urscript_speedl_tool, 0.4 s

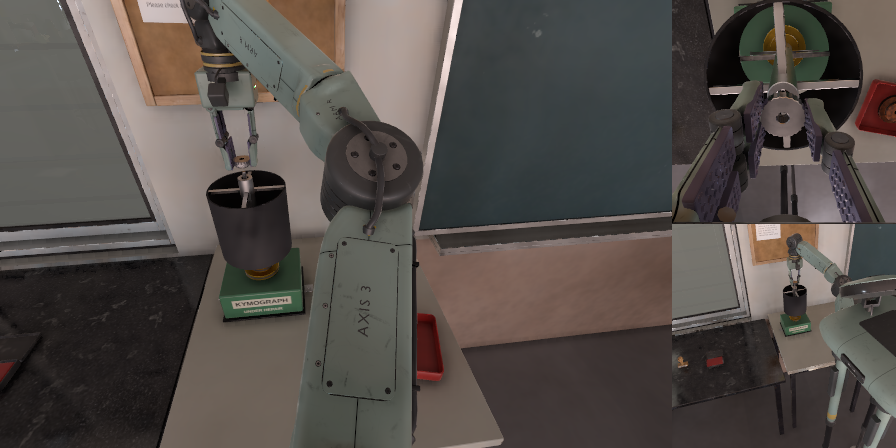R -174 244 546, -1 100 0, 100 0 7, 29. Base. Camera 614, 0 59 81, 100 0 0

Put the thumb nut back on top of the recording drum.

speedl(in_tool([0.000, -0.001, 0.023, 0.00, 0.00, 0.00]), a=5)
rq_move(217)
set_base([0.000, 0.000, 0.000])
